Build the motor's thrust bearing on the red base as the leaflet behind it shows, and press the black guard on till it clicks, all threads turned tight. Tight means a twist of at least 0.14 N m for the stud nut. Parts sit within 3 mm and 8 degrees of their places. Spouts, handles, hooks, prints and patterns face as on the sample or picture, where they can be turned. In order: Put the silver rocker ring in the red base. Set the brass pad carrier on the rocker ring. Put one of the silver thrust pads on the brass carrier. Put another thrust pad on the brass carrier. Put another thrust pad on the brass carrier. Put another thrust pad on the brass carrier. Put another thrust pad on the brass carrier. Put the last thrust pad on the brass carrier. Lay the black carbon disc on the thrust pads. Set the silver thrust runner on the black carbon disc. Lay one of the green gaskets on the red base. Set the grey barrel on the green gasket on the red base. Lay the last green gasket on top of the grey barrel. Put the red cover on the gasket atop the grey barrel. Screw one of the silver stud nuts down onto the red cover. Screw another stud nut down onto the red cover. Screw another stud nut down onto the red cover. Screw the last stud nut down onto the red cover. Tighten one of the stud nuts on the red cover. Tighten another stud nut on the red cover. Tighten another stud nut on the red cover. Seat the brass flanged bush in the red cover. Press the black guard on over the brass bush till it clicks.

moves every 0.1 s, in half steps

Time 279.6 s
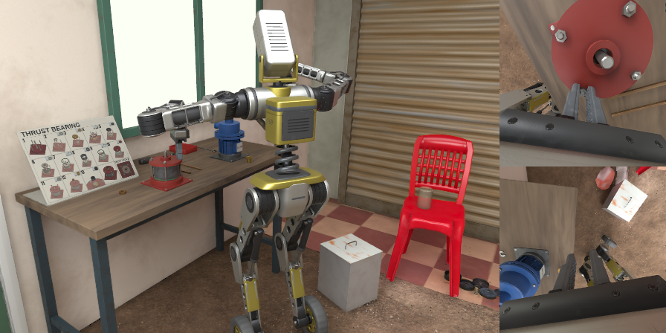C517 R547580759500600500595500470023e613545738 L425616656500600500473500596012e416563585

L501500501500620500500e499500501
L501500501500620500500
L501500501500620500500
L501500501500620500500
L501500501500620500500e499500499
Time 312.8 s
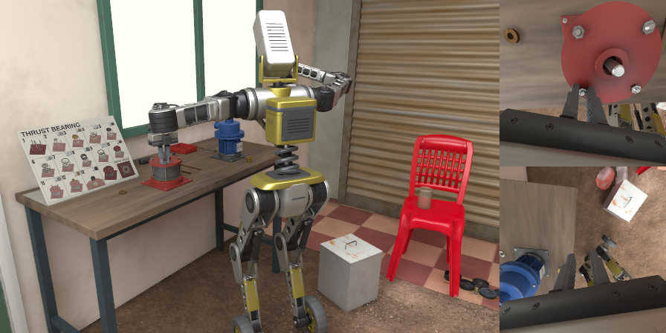C517 R547580759500600500595500470023e613545738 L413617640500600500581500559013e429558570

hold
hold
L499500499500502500511
hold
hold
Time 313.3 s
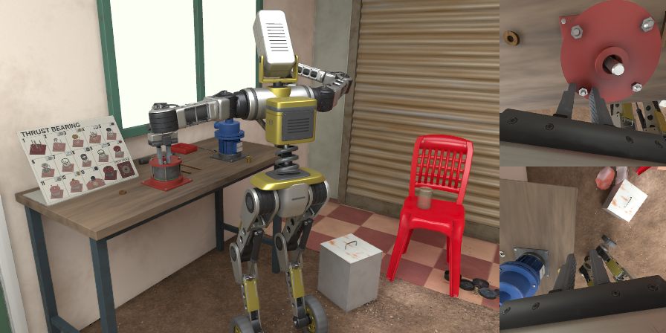C517 R547580759500600500595500470023e613545738 L413617639500600500582500557024e430558569

hold
hold
hold
L503466503500500500526e499506501
L507434510e491508508
L516422529e472504525
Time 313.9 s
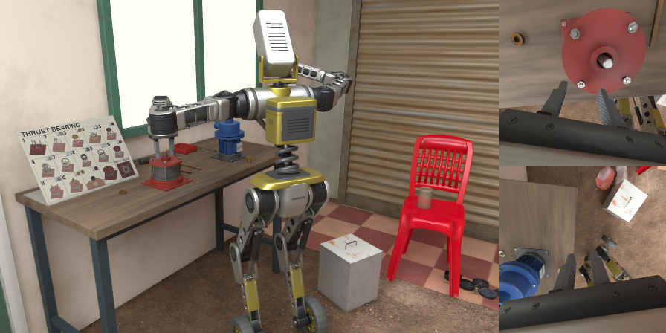C517 R547580759500600500595500470023e613545738 L414608641500600500582500557050e429559570

L527432548500498500500
L542458570
L552484585499496499500
L556504592500496500500
L558514594500496500500
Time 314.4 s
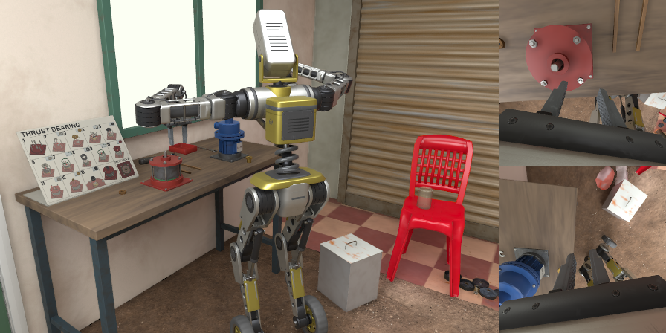C517 R547580759500600500595500470023e613545738 L426601661500600500580500559050e413555588

L558518594500496500500
L559520592501494499500
L563520591
L566520588501496499500
Re500500500 L569520586500496500500e493494630
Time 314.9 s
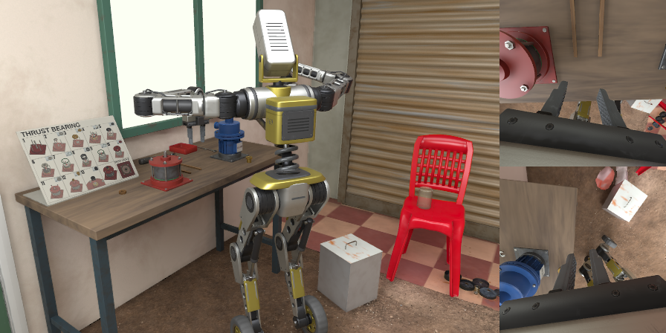C517 R547580759500600500595500470023e613545738 L443606685500600499578500563050e402553622

L572520583501494501500e505492628
L577518579
L580518573501496499500
L584520569501496499500
L587520567501496499500
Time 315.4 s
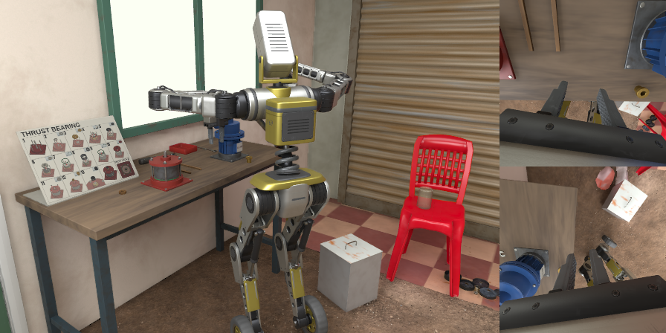C517 R547580759500600500595500470023e613545738 L464612705500600499575501566050e408553655

L590520564500496500500
L592520560500496500500
L592520557501496499500
L592520557501496499500
L590526558501496499500
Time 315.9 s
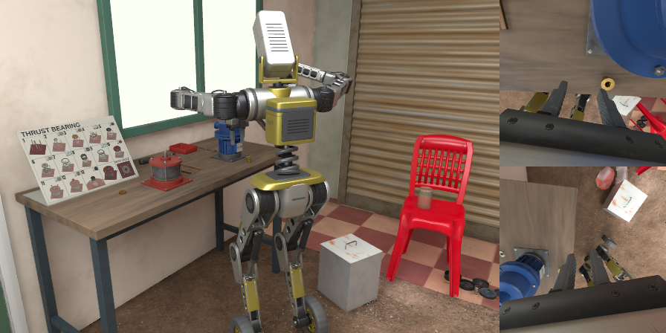C517 R547580759500600500595500470023e613545738 L488617721500600499572501569050e425556681

L585532555501496501500e578514562
L563540540e564516544
L540540526
L518528511501500499500
L506510503
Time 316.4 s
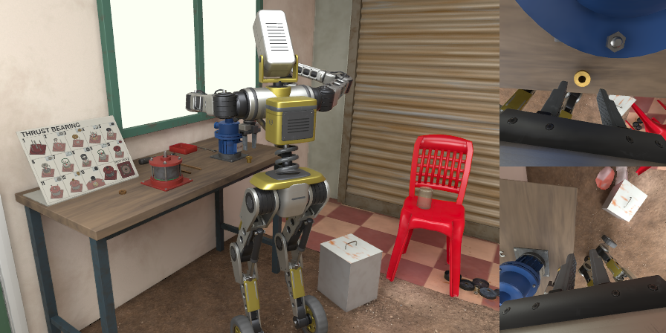C517 R547580759500600500595500470023e613545737 L500625729500600500571500570050e440561691

hold
hold
L496522501
L494542500
L494550500
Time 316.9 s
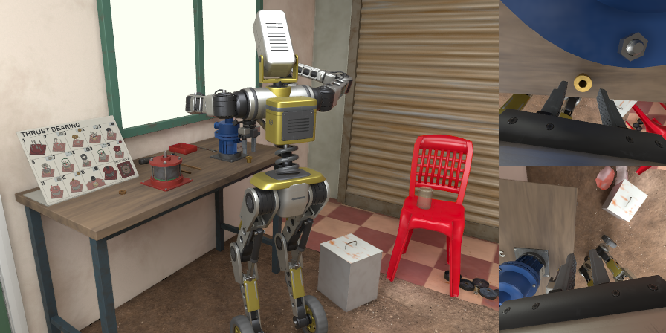C517 R547580759500600500595500470023e613545737 L500631729500600500571500570050e440563691

L497542500
L500532500
L500520500
L500510500
hold
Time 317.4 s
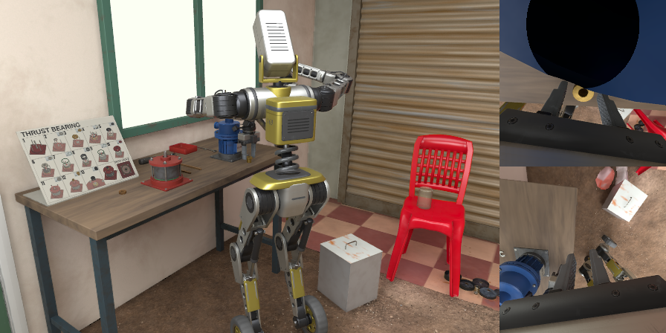C517 R547580759500600500595500470023e613545737 L499637729500600500571500570050e440567691

hold
L501500501500500500471
hold
hold
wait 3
L491470490
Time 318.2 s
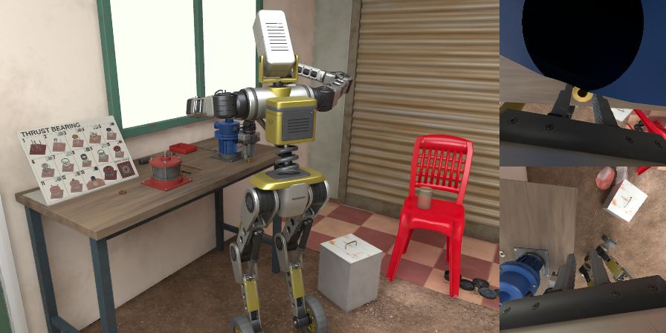C517 R547580759500600500595500470023e613545738 L500637729500600500571500570033e440567691

L477442480
L459426467
L446426455499502499500
L435430446
L429438443499502501500
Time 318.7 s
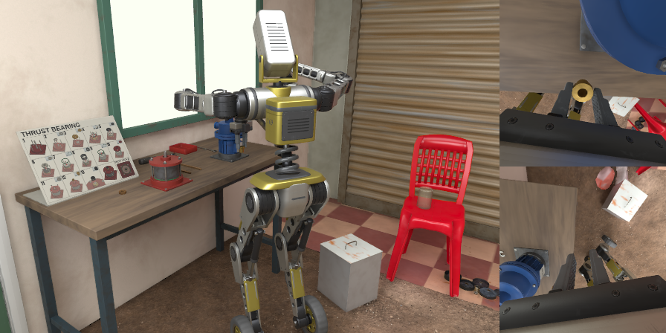C517 R547580759500600500595500470023e613545738 L488620719501600500572499569033e427558682

L427448440499502501500
L424456437
L421462434500502500500
L420466432500504500500
L419468431
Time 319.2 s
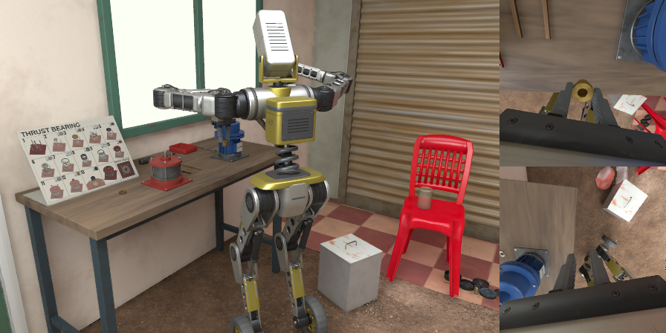C517 R547580759500600500595500470023e613545738 L468608703500600501573499568033e410552660

L419472431497504500500e459486386
L417474432
L417476432499502501500
L417478432499502501500
L419480431
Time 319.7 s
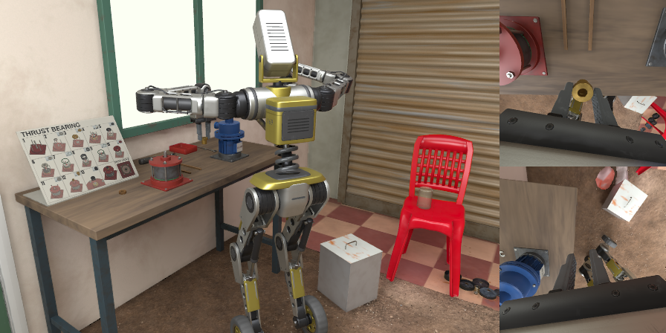C517 R547580759500600500595500470023e613545738 L446602684500600500575500566033e402551627

L419480431500502500500
L416480431500504500500
L416480431
L417482432499502501500
L419488431499502501500e540516413
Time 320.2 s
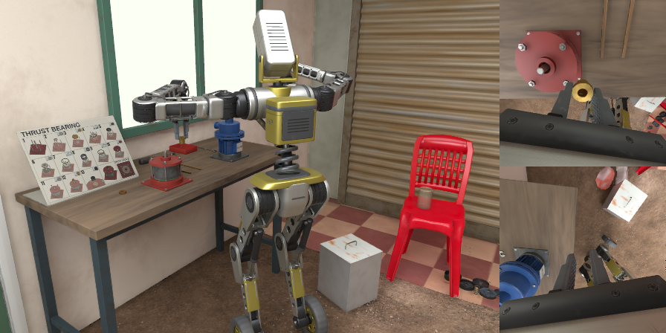C517 R547580759500600500595500470023e613545738 L425597666501600500577499564033e409554596

L421494434499502501500e540518428
L437510449e532516446
L459524467499502501500
L481522485
hold
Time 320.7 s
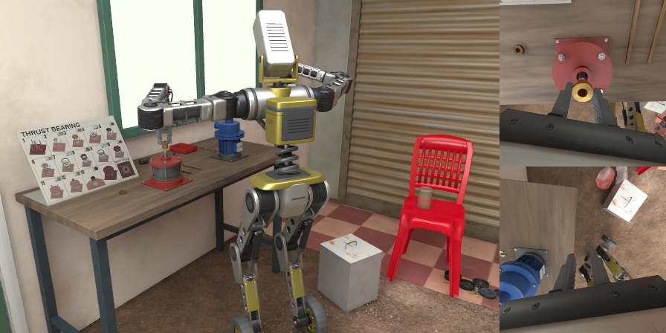C517 R547580759500600500595500470023e613545738 L411599654500600499578500563033e416557584

hold
hold
hold
L499508501503500500500
L499516501
L500520500
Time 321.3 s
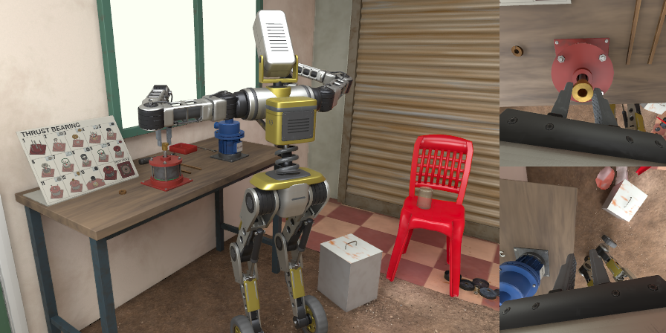C517 R547580759500600500595500470023e613545738 L410601654500600500578500563033e417557583

L500522500
L500528500
L500534500
L500530500
L500522500
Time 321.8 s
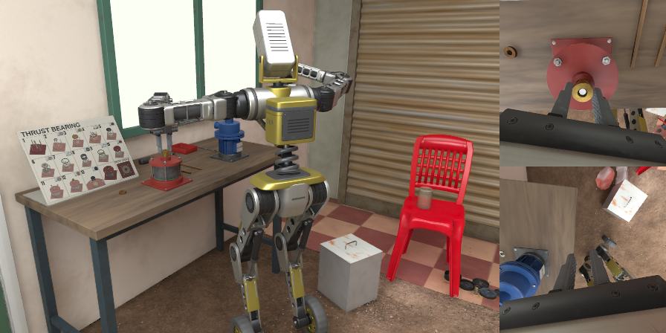C517 R547580759500600500595500470023e613545738 L411609654500600501578500563033e417556582

L500512500
hold
hold
L500506500500500500510
L500502500500500500507
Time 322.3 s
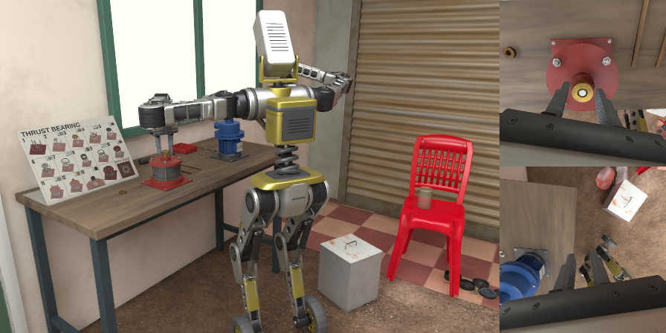C517 R547580759500600500595500470023e613545738 L411609654500600501578500563040e417556582

hold
hold
hold
hold
L499488499
L500480497499502499500
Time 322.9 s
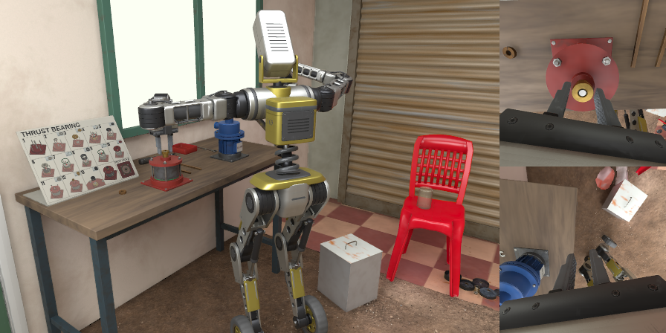C517 R547580759500600500595500470023e613545738 L410608654500600501578500563040e417556582

L500484497
L500494500
hold
hold
L500500500499500501478
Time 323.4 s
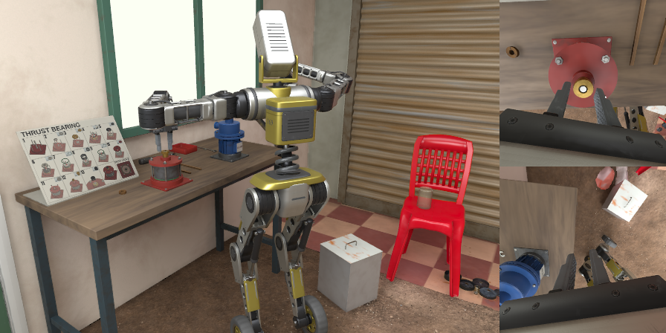C517 R547580759500600500595500470023e613545738 L410606654500600500578500562039e417556582

hold
L500500500500500500500
hold
hold
hold
L500506500
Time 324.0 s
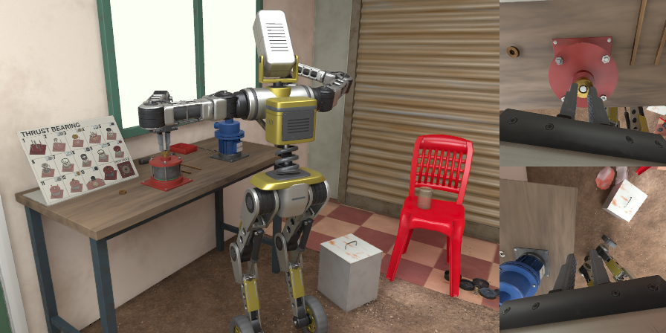C517 R547580759500600500595500470023e613545738 L410606654500600500578500562018e417556582

L500512500
L500514500
L500518500
L500524500
L500526500
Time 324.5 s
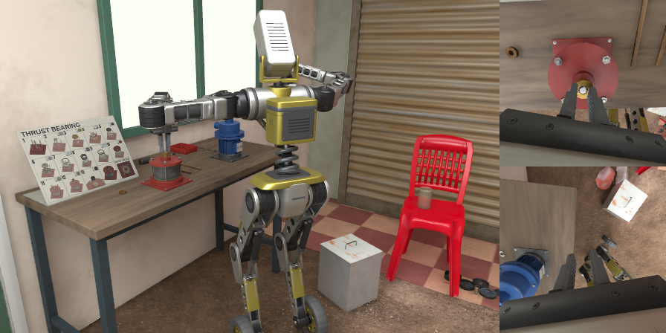C517 R547580759500600500595500470023e613545738 L411608654500600500578500562018e417556582

L500530500e501508501
L500534500
L500536500
L500536500
L500536500
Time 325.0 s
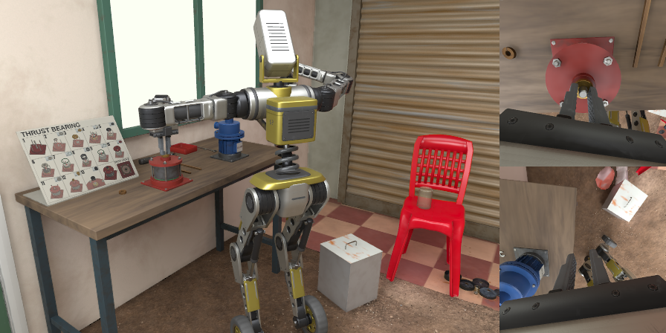C517 R547580759500600500595500470023e613545738 L411611654499600500578501562018e417557582

L500536500
hold
L500534500
hold
hold
L500518500499500499526
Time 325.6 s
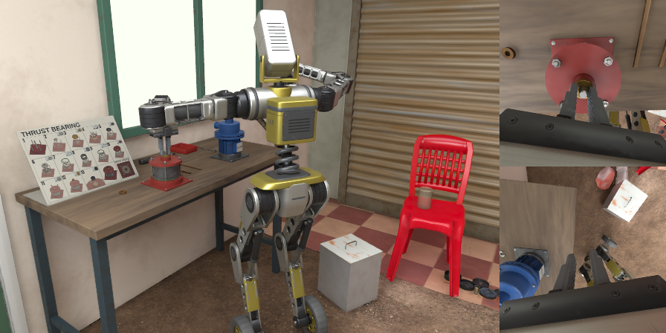C517 R548580759500600500595500470023e613545738 L410611654499600500578501562019e417557582

L499500501
L506472516
L502444526500498500500
L496442549501494501500
L492460575500492500500
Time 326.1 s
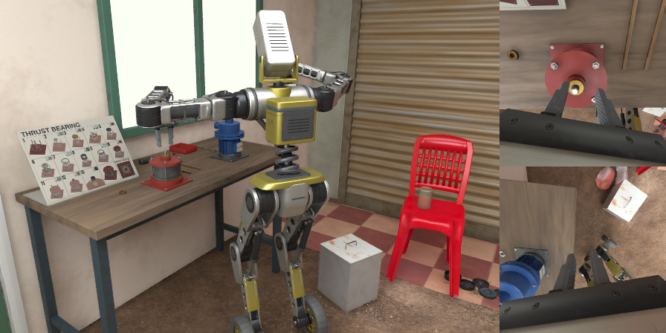C517 R547580759500600500595500470023e613545738 L410601661500600500577500564044e413556588

L491480594500492500500
L492494602500492500500
L492506604500490500500
L492514604500490500500
L491524603501490499500e485490597
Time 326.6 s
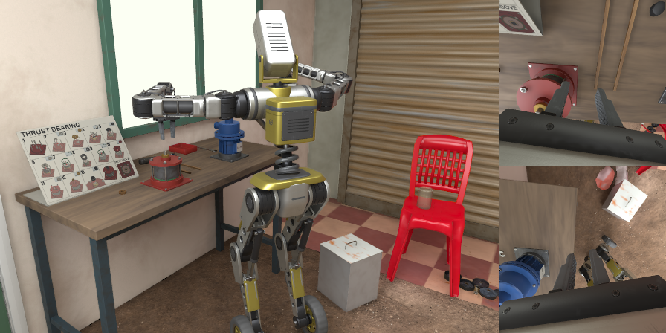C517 R547580759500600500595500470023e613545738 L408602688501600499571500571044e403553615

L491530600503492500500e492492593
L489534599501492501500e498498591
L491540597501490501500e505506598
L491544597501490501500
L491546594501492501500
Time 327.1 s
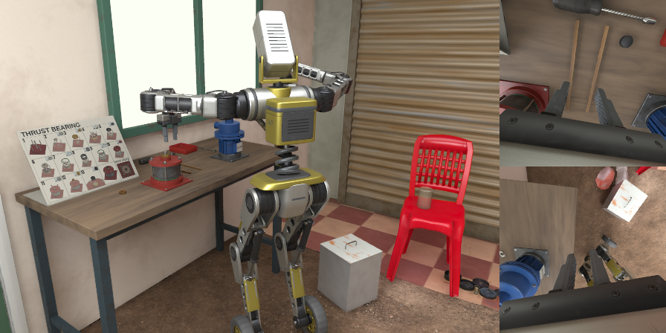C517 R547580759500600500595500470023e613545738 L405612715501600499565500576044e403553640

L491548594501492501500
L491550592500492500500
L491552592500492500500
L491552589503492500500
L491544573503494500500
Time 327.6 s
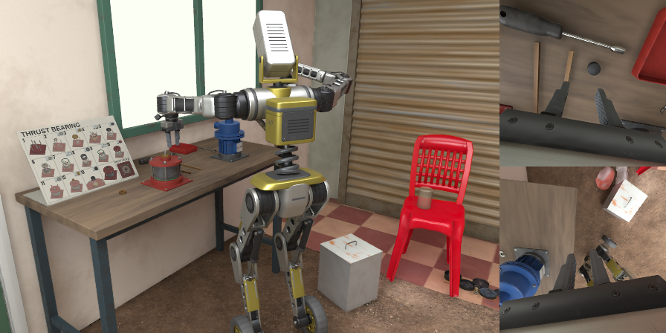C517 R547580759500600500595500470023e613545738 L404625739501600499559500581044e414559666

L492534553501496501500
L494518529
hold
hold
hold
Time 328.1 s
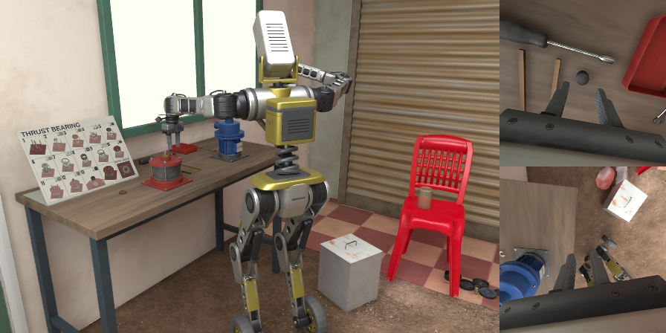C517 R547580759500600500595500470023e613545738 L403628744501600499558500582044e420562675

L497526500501500501500
L497550500
L499558499501500501500
L499548499
L499536499
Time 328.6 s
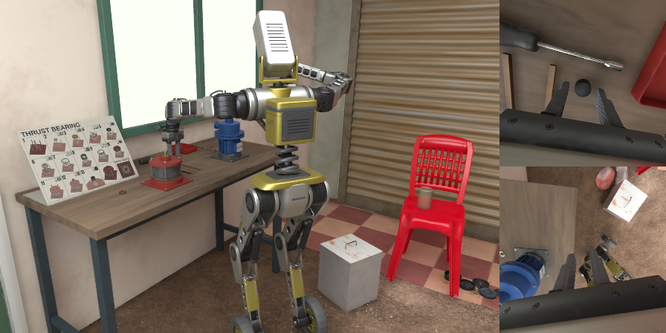C517 R547580759500600500595500470023e613545738 L402639744500600500558500582044e422567676

L500526500
hold
L500504500
hold
hold
L500500500500500500471
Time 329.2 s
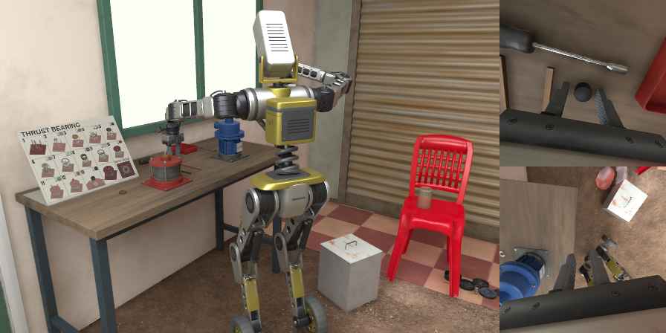C517 R547580759500600500595500470023e613545738 L402642744500600501558500582044e423569676

hold
L501500501
hold
hold
hold
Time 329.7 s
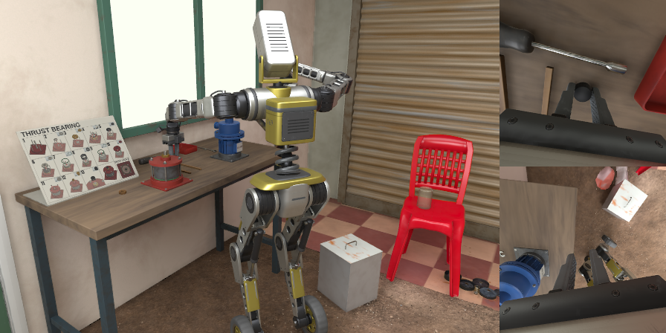C517 R547580759500600500595500470023e613545738 L402642744500600501558500582026e423569677

L501472486
L503442468
L503428444
L507430427
L508434417
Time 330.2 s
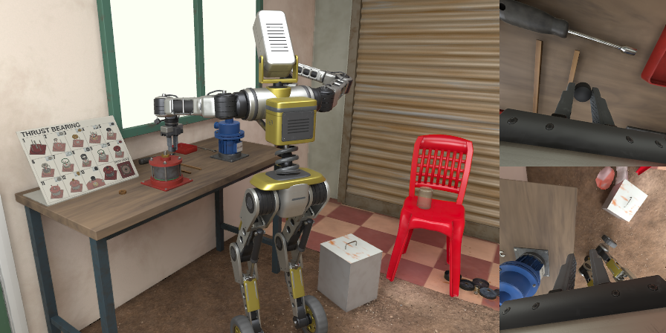C517 R547580759500600500595500470023e613545738 L403627731499600501558500582026e411561662

L509436411
L507440410e466466409
L507442410
L509446408499502499500
L509450406
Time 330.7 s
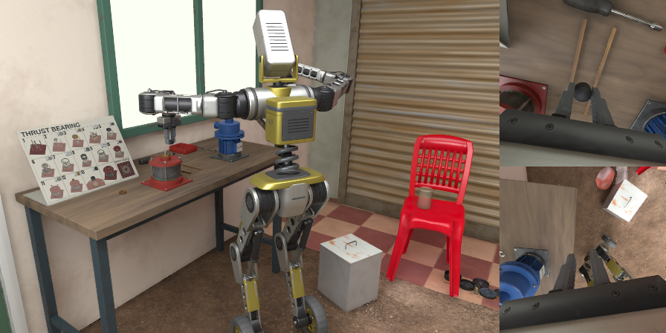C517 R547580759500600500595500470023e613545738 L406611707499600501558499581026e403554637

L509454403
L509458400
L509464397
L508470396
L510478394
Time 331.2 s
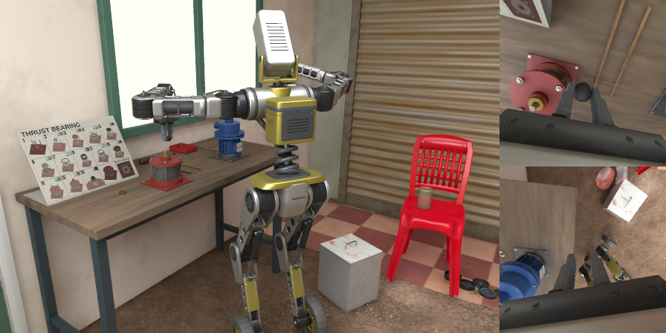C517 R547580759500600500595500470023e613545738 L408602680499600501558499581026e404553611

L508484393496502498500
L508492393
L508500398e550518406
L507516421e543520426
L505526449
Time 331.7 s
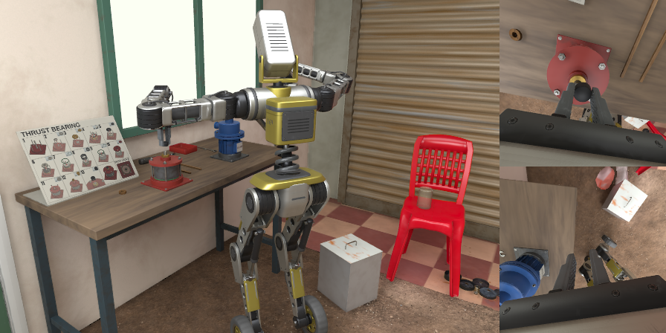C517 R547580759500600500595500470023e613545738 L410602656500600500559500581026e415557586

L503520476
L500508492500500500500
hold
hold
L500506503
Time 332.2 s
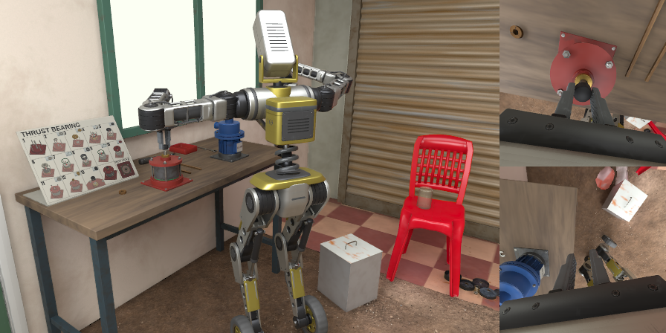C517 R547580759500600500595500470023e613545738 L411604654500600500559500581026e417557582

L500514503
L499518501
L497516500
L500516500
L500516500
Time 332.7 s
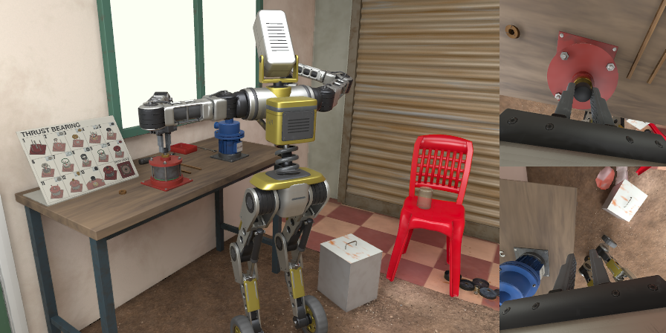C517 R547580759500600500595500470023e613545738 L411608654500600500559500581026e417557582

hold
hold
L500502500
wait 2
L500508500
L500514500
L500520500
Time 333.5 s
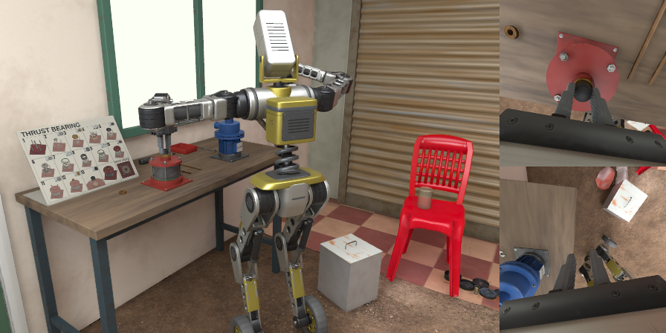C517 R547580759500600500595500470023e613545738 L410609654499600500559500581026e417557582

L500526500
hold
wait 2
L500518500
L500510500
L500504500
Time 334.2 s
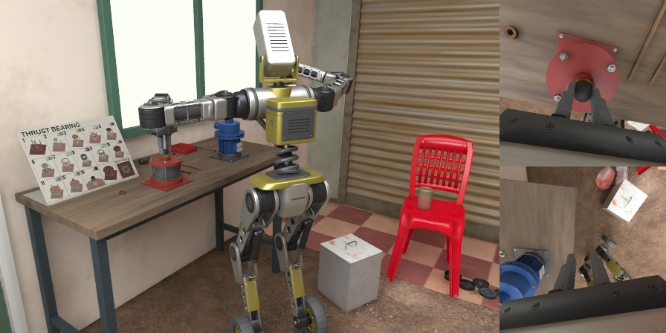C517 R547580759500600500595500470023e613545738 L411609654499600500559500581026e417557582

L500498500
L500496500
hold
hold
L500500500500500500500
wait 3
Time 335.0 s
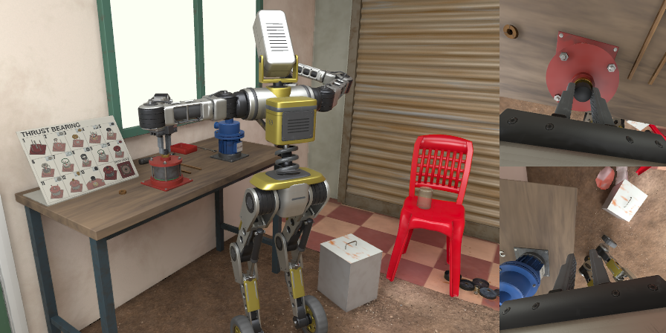C517 R547580759500600500595500470023e613545738 L411609654500600500559500581026e417557582

L500500500500500500510
hold
hold
hold
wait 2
L490466498
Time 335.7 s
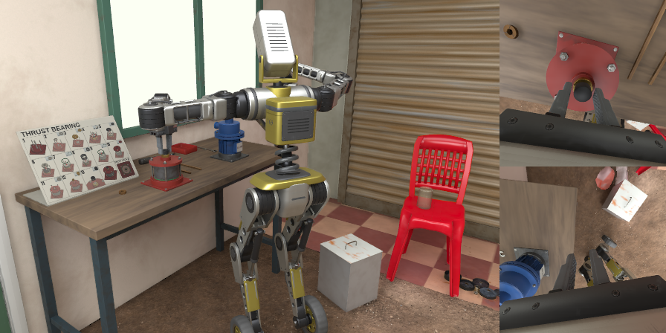C517 R547580759500600500595500470023e613545738 L410609654500600500559500581036e417557582

L478434496
L452428492
L428440486499500499500
L409456483
L398466482e488502519
